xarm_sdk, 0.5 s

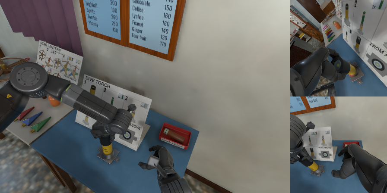R 440 -173 232, 6 71 -71, 100 -8 0, 36, tips 15 11 124, 15 82 126, 7 43 74, -10 40 66, -21 40 59. L 461 49 168, 0 0 -100, -3 -100 0, 50, tips 16 -13 124, 23 -79 125, 6 -79 125, -10 -43 56, -22 -42 51. Base. Camera 149 -278 819, 67 32 -67, 49 -87 7
right.set_servo_cartesian([440.1, -172.6, 231.6, 179.7, -45.1, 85.6])
right.set_gripper_position(320)
right.move_thumb(14.9, 11.3, 124.4)
right.move_index(15.5, 81.6, 125.9)
right.move_middle(6.6, 43.2, 74.4)
right.move_ring(-10.0, 40.5, 65.9)
right.move_little(-21.2, 39.6, 59.3)
left.set_servo_cartesian([460.7, 49.4, 167.5, -180.0, -0.2, -1.8])
left.set_gripper_position(447)
left.move_thumb(15.6, -13.2, 124.4)
left.move_index(23.4, -78.5, 125.4)
left.move_middle(5.9, -78.9, 125.2)
left.move_ring(-9.7, -43.0, 56.0)
left.move_little(-22.2, -42.0, 50.6)
base.move(0.0, 0.0, 0.0)

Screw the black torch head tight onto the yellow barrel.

right.set_servo_cartesian([440.2, -172.5, 231.7, 179.7, -44.9, 85.6])
right.move_thumb(15.0, 10.7, 124.4)
right.move_index(15.5, 81.8, 125.9)
right.move_middle(6.6, 43.2, 74.1)
right.move_little(-20.9, 39.6, 59.5)
left.set_servo_cartesian([460.1, 49.8, 165.5, -180.0, 0.0, -57.3])
left.set_gripper_position(318)
left.move_thumb(15.9, -36.2, 120.4)
left.move_index(22.0, -67.5, 124.4)
left.move_middle(5.9, -67.5, 122.6)
left.move_ring(-9.9, -42.4, 55.9)
left.move_little(-21.9, -42.1, 50.5)
base.move(0.0, 0.2, 0.0)
